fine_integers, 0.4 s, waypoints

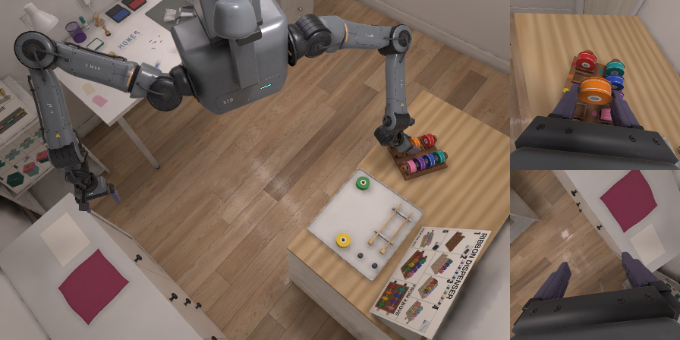R 151 -613 350, 13 -11 -99, -5 -99 11, 94. L 316 615 120, 13 72 -69, 99 -6 11, 57. Base. Camera 796 -177 1472, -43 9 -90, 38 92 -9
15055,-61314,34987,30257,-584,2020,9400,31587,61488,12032,-17979,-17723,-8883,5690,0,0,0

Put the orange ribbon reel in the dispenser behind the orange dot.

15056,-61307,34984,30256,-584,2019,9400,29562,68024,10873,-17390,-15765,-9066,5122,7,-25,0
